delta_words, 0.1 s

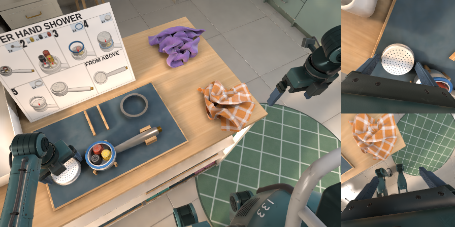R 367 531 345, 0 100 0, 97 0 22, 110. L -315 716 179, 0 100 -1, 71 1 70, 97. Base. Camera 751, 3 88 47, 100 -4 0

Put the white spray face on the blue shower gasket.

L down 4 tipaway 0 B500500500
